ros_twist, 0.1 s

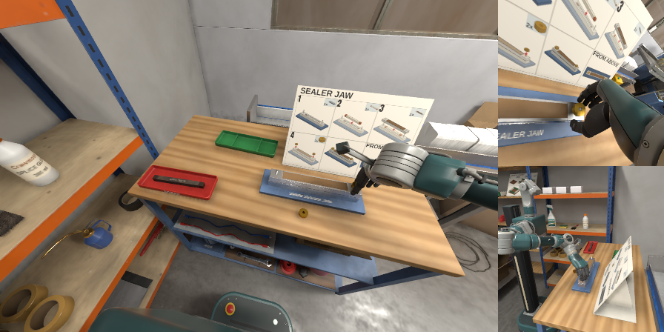R 496 -256 82, -1 0 -100, 88 -47 -1, 39, tips 16 19 124, 21 74 125, 3 73 125, -13 75 122, -27 76 109. Base. Camera 129 13 519, 65 14 -75, 21 -98 0

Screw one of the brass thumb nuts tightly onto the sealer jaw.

twist: {linear: {x: 0.000, y: 0.000, z: 0.000}, angular: {x: -0.02, y: -0.02, z: 1.70}}
gripper: {position: 0.038}
thumb: {thumb_x: 0.000, thumb_y: 0.000, thumb_z: 0.000}
index: {index_x: 0.000, index_y: 0.000, index_z: 0.000}
middle: {middle_x: 0.000, middle_y: 0.000, middle_z: 0.000}
ring: {ring_x: 0.000, ring_y: 0.000, ring_z: 0.000}
little: {little_x: -0.009, little_y: -0.004, little_z: 0.000}
cmd_vel: {linear: {x: 0.000, y: 0.000}, angular: {z: 0.00}}
